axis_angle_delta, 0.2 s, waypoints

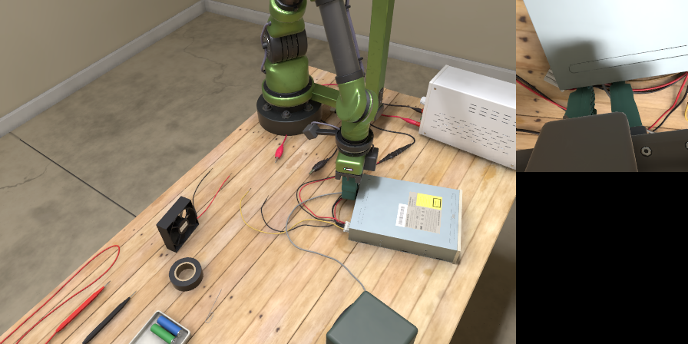R 165 270 781, 0 -1 -100, 95 32 -1, 20. Camera 704 532 1444, -51 -49 -71, -61 79 -11

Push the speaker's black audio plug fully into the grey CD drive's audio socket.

position: 0.0 0.0 1.1; rotation: 0.43 -0.02 -0.90 1.7; gripper: 2.0
